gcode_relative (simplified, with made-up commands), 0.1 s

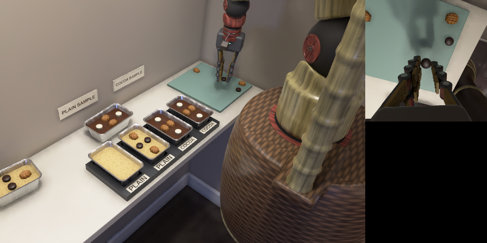R 457 -340 88, 0 -1 -100, -94 -34 0, 21. Base. Camera -101 669 796, 45 -62 -64, -77 -63 7

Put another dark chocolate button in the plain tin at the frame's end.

G91 G1 X-0.2 Y28.2 Z1.2 A0.0 B0.0 C0.0 S18.3
